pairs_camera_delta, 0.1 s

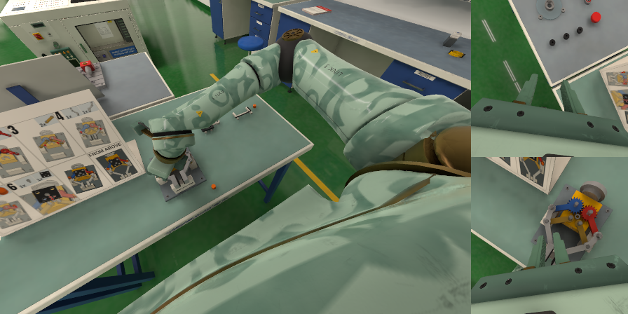R -211 36 474, -43 40 81, 25 -81 53, 16. L -623 328 138, -45 45 77, 11 -83 54, 44. Base. Camera 528, 0 -55 -83

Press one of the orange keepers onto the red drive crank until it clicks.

R: position x=+48 y=-1 z=-5 rotation rx=+1.0 ry=-3.3 rz=-6.8 grip=+28 | L: position x=+0 y=+0 z=+0 rotation rx=+0.0 ry=+0.0 rz=+0.0 | base forward=+0 left=+0 turn_left=+0.0
